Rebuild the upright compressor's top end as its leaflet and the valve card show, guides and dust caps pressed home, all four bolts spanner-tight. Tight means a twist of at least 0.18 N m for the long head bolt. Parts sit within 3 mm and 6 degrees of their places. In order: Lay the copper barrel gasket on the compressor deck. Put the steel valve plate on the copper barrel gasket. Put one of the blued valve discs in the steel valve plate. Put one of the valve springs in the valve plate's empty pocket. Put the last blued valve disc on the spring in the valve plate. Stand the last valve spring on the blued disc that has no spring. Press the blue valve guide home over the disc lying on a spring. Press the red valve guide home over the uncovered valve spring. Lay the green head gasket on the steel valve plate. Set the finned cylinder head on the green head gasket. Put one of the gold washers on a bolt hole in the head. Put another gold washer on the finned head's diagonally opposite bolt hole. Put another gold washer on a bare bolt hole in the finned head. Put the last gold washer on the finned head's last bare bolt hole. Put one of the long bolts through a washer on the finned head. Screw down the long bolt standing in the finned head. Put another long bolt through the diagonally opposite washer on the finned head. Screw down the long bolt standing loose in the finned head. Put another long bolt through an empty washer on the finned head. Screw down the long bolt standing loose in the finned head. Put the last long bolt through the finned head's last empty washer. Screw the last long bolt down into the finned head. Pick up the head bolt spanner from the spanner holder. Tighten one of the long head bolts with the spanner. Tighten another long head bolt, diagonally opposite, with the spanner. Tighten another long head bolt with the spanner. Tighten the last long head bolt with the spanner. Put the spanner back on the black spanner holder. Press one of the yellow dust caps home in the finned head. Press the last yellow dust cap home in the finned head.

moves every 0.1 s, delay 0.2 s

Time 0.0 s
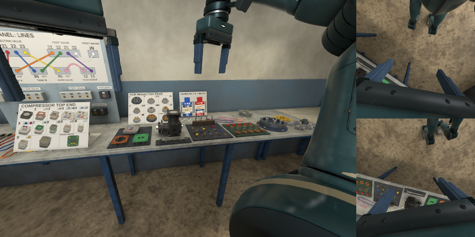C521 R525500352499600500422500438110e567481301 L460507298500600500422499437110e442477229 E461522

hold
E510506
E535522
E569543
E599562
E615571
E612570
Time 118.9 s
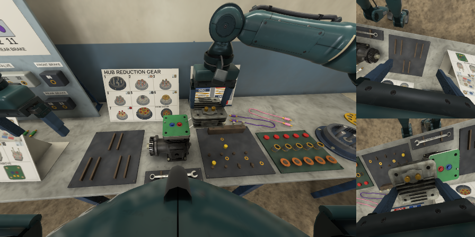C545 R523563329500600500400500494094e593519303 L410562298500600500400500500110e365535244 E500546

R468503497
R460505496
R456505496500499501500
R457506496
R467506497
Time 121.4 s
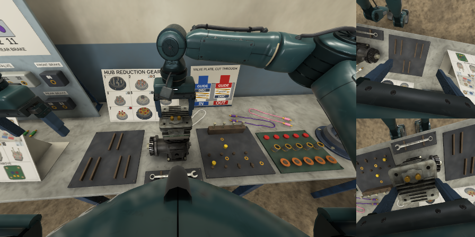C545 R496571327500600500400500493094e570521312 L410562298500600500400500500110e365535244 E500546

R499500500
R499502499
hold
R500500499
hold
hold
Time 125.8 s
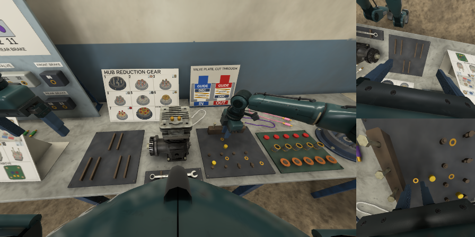C545 R558624343500600500506500400024e610549292 L410562298500600500400500500110e365535244 E500546

hold
hold
R499506500
R497513500
R497517500
R499515500
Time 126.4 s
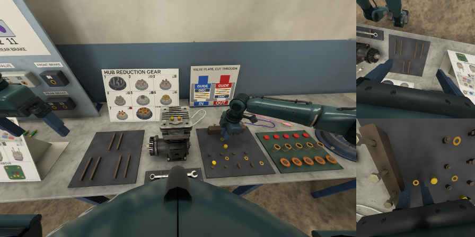C545 R558627343500600500506500400024e609551293 L410562298500600500400500500110e365535245 E500546

R500509500
R500503500
hold
hold
R500501500500500500489
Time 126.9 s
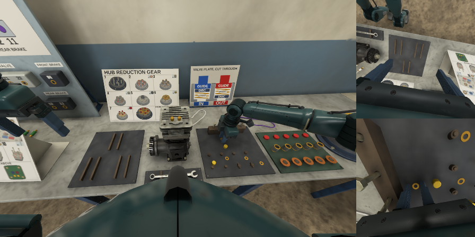C545 R558632343500600500506500400024e608553293 L410562298500600500400500500110e365535245 E500546

hold
hold
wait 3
R500489500
R500476500
R498463500
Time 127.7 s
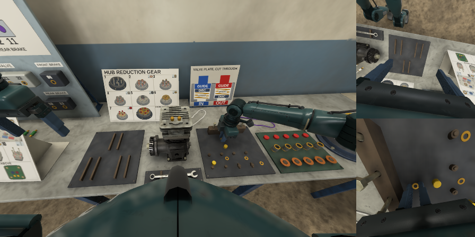C545 R558632343500600500506500400016e609552293 L410562298500600500400500500110e365535245 E500546

R494456498
R487451496
R482451493e498478505
R478451492
R476451491
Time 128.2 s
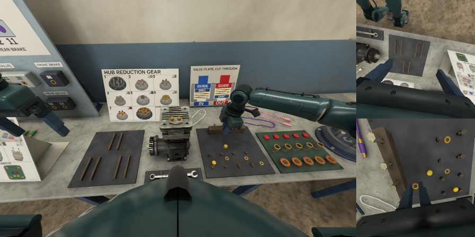C545 R554610342500600500506500400016e610543293 L410562298500600500400500500110e365535244 E500546

R475451491
R475452491
R475452491
R475452491e483475511
R472454490
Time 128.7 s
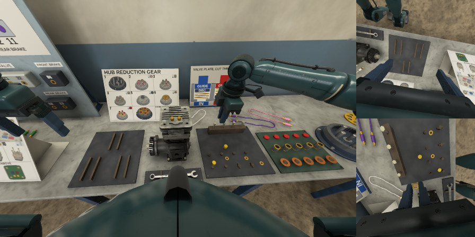C545 R541584337500600500506500400016e605533298 L410562298500600500400500500110e365535245 E500546

R467458488
R460468485
R455478483
R451489482
R449495481e458488515
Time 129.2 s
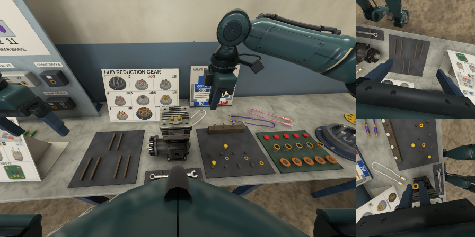C545 R524563330500600500506500400016e591522305 L410562298500600500400500500110e365535245 E500546

R447499481500500500500e456489513
R448501481e455493511
R452505482e458496508
R459508485
R474513491
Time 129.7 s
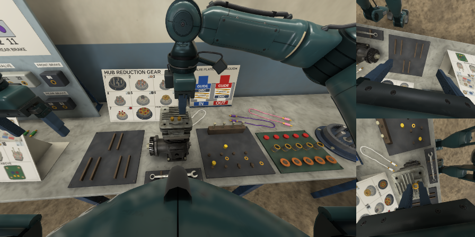C545 R497562320500600500506500400016e568518311 L410562298500600500400500500110e365535245 E500546

R490517496
R499512499
R501505500
hold
hold
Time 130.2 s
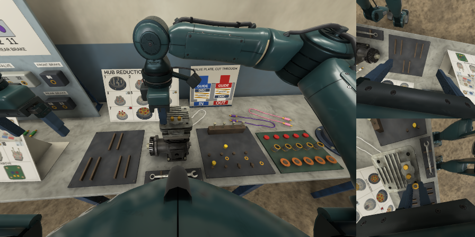C545 R487567316500600500506500400016e562520312 L410562298500600500400500500110e365535244 E500546

R500505500
R500510500
R500511500
R500509500
hold
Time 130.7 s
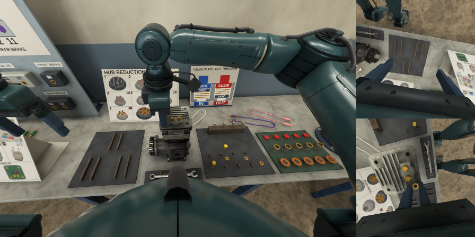C545 R487571317500600500506500400016e562522313 L410562298500600500400500500110e365535244 E500546

hold
hold
R500500500500500500504
hold
hold
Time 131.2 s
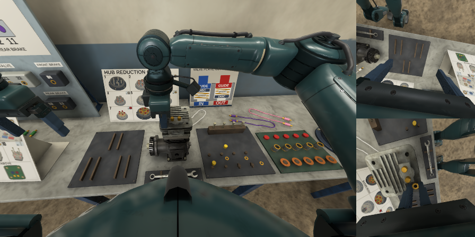C545 R487572317500600500506500400020e563523313 L410562298500600500400500500110e365535245 E500546

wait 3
R501488500
R504477501500500500504
R517473501500501500500
R533478499
R547487499500502500500e545495490
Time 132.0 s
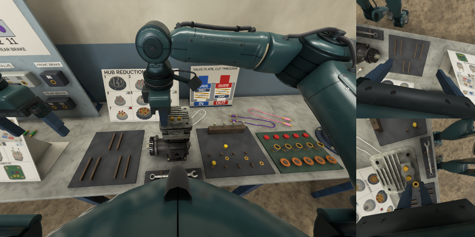C545 R489566317500600500506500400024e565519312 L410562298500600500400500500110e365535245 E500546

R554496499500503500500e552499486
R556501499500503500500
R555505499499503500500
R552514499499503499500
R548525499500503499500
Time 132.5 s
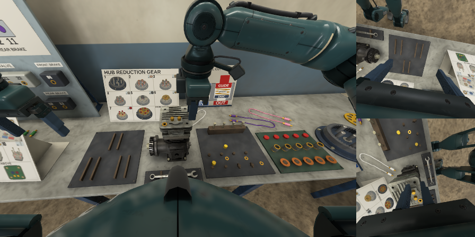C545 R515562316499600501501501400024e591521304 L410562298500600500400500500110e365535244 E500546

R541536499500503499500
R534543499500503500500
R529547499499503500500e526523480
R527549499500503500500e522520480
R526549499500503500500
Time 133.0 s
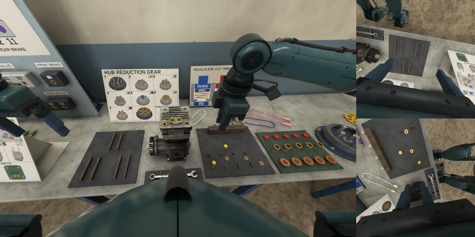C545 R537578316499600500496500400024e610532293 L410562298500600500400500500110e365535244 E500546

R526549499500503500500
R527549499
R525549499500502499500
R520548500500502500500
R514546500500502500500
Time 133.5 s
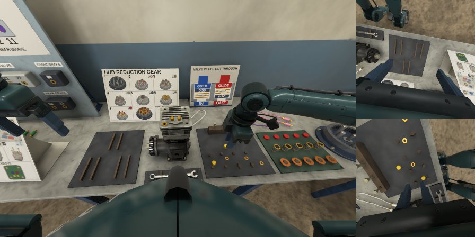C545 R551605316500600500491500400024e619543283 L410562298500600500400500500110e365535245 E500546

R508539500e501511497
R503529500e498508501
R500516500e498504502
hold
hold
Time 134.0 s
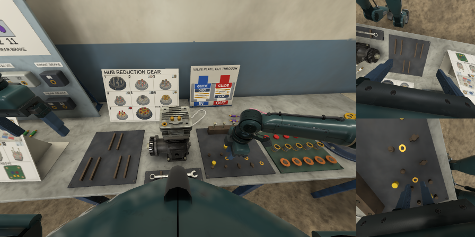C545 R556625316500600499489499401024e619549281 L410562298500600500400500500110e365535244 E500546

hold
hold
hold
R501507501
R502513501
R501517500
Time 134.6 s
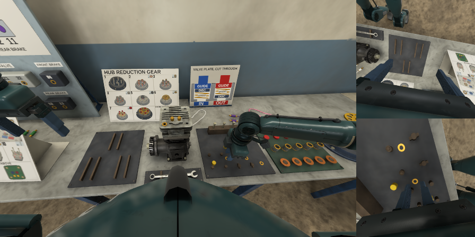C545 R556625316500600500489500401024e619549281 L410562298500600500400500500110e365535245 E500546

R500515500
R500509500
R500503500
hold
hold
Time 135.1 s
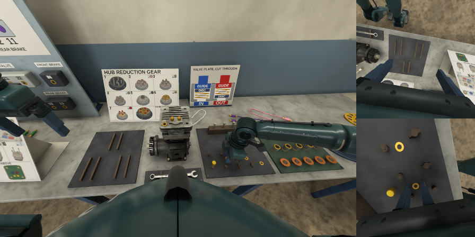C545 R557632316500600500489500401024e618552282 L410562298500600500400500500110e365535245 E500546

R500501500500500500489
hold
hold
hold
hold
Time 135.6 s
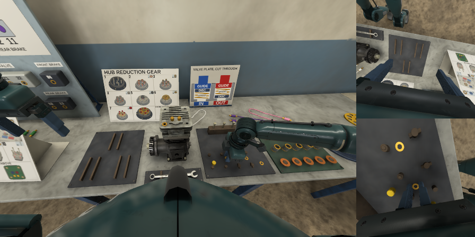C545 R556632316500600500489500401016e618552282 L410562298500600500400500500110e365535245 E500546

hold
R501490500
R500478500
R498465501
R495459502
R490454505500499500500
R485453506500498500500
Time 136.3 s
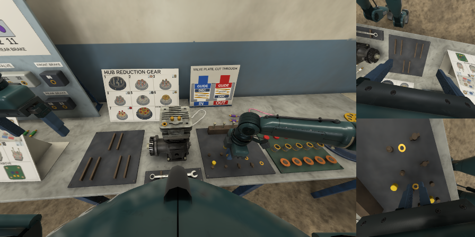C545 R556624316500600500489500401016e620549281 L410562298500600500400500500110e365535245 E500546

R481453508500497500500e490481516
R478454509500497500500e485481520
R477454509500497500500e484481521
R478454509500497500500e482479519
R478453510500497500500
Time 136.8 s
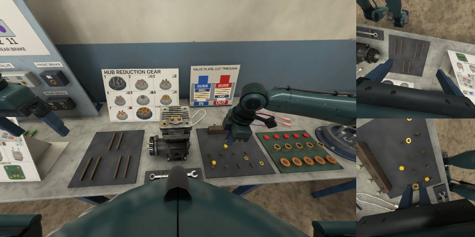C545 R547597320500600500493500400016e614538289 L410562298500600500400500500110e365535244 E500546

R477453510500497500500
R476454510500497500500
R474457511500497500500
R468463513500497500500
R461472516500497500500
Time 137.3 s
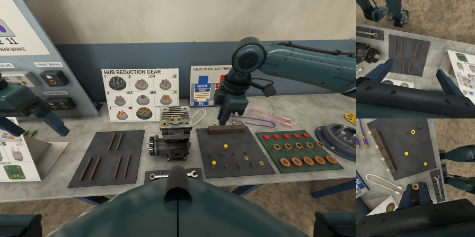C545 R535572325500600500498500400016e603527299 L410562298500600500400500500110e365535245 E500546

R455483518500497500500
R453494519500497500500e453490520
R457503518501497500500
R465510515501497500500
R479516509
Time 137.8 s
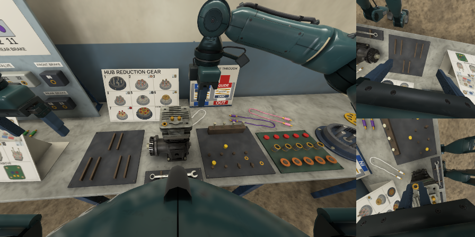C545 R513561333500600499504499400016e580521309 L410562298500600500400500500110e365535245 E500546

R492517504
R499512501
hold
hold
hold
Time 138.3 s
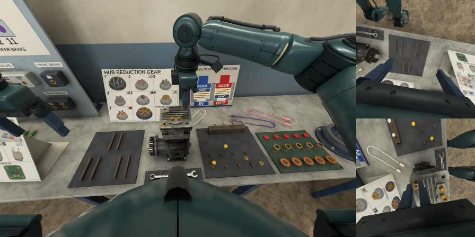C545 R505568337500600500506500400016e575524311 L410562298500600500400500500110e365535244 E500546

R501505499
R501509499
R501511500
R500508500
R500505500
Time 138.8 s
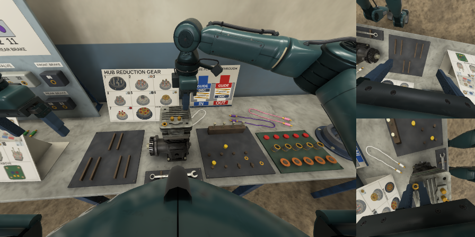C545 R505571337500600500506500400016e575525311 L410562298500600500400500500110e365535244 E500546

hold
hold
hold
R500500500500500500510
R500500500500500500503
hold
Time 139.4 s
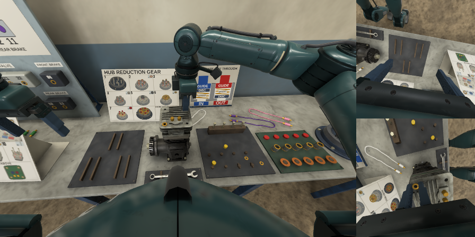C545 R505572337500600500506500400017e576526311 L410562298500600500400500500110e365535244 E500546

hold
hold
hold
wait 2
R501488499
R504477498500500500505
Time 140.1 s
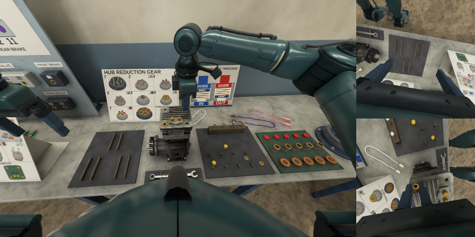C545 R505572337500600500506500400019e576526311 L410562298500600500400500500110e365535244 E500546

R517472494e515485493
R532478490e529487488
R545488487
R551499485
R551510484
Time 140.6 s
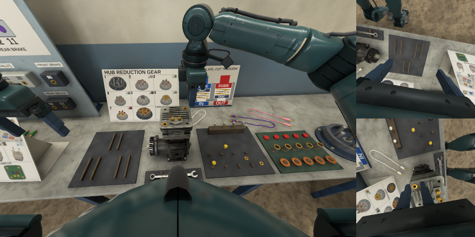C545 R512563334500600501506501400024e582521309 L410562298500600500400500500110e365535244 E500546

R550518485499500500500
R547526486
R545532486
R543534487
R542534487e533515465
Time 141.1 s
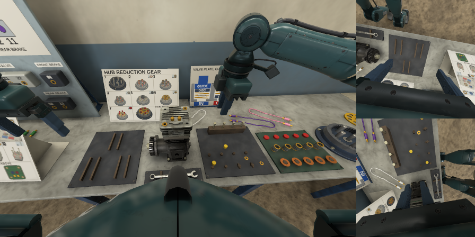C545 R541570326500600500506500400024e610529293 L410562298500600500400500500110e365535244 E500546

R541535487e530512463
R542535487
R542535487
R542534487
R541534487
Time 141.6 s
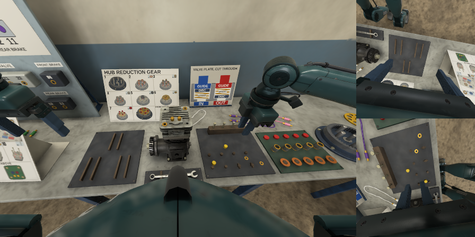C545 R563589319500600500506500400024e625537273 L410562298500600500400500500110e365535244 E500546

R541534487
R542534488
R541535488
R533539490
R524541492
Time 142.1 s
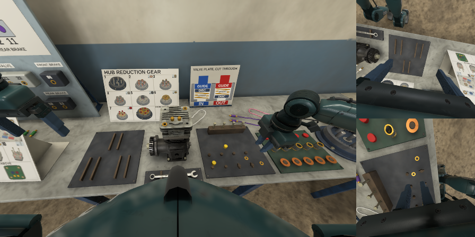C545 R585607313500600500506500400024e632540254 L410562298500600500400500500110e365535244 E500546

R513536496
R505528498
R500515500
R500505500
hold
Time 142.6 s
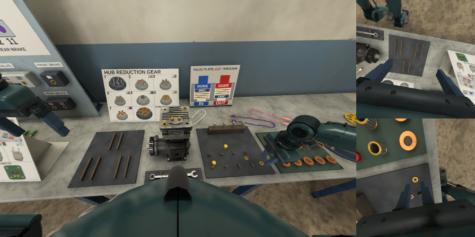C545 R594625310500600500506500400024e633543252 L410562298500600500400500500110e365535244 E500546

R500500500
R500501500
R501507501
R502513501
R502516501
R501514500
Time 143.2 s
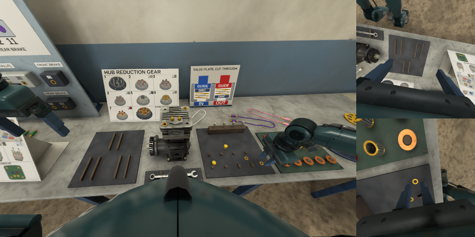C545 R594627310500600500506500400024e633543252 L410562298500600500400500500110e365535245 E500546

R500509500
hold
hold
hold
R500501500500500501489
